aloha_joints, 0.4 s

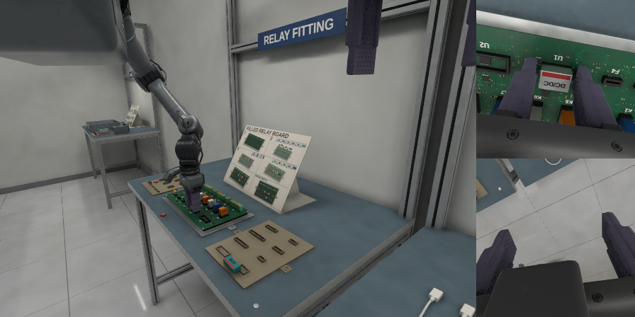R joints -8 131 7 137 -56 24 150, 329 -360 462, 0 0 -100, 0 -100 0, 94. L joints 30 62 -89 109 -41 -39 134, 224 304 40, 0 0 -100, -27 96 0, 40. Torso joints 618. Base. Camera 115 -525 443, 31 91 -28, 94 -34 -4
[0.524, 1.085, -1.550, 1.898, -0.723, -0.676, 2.336, 0.42, -0.142, 2.290, 0.116, 2.384, -0.976, 0.421, 2.612, 1.00, 0.618, 0.000, 0.000, 0.000]

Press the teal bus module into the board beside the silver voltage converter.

[0.569, 1.071, -1.529, 2.003, -0.865, -0.734, 2.356, 0.42, -0.140, 2.290, 0.114, 2.383, -0.977, 0.421, 2.609, 1.00, 0.618, 0.000, 0.000, 0.000]
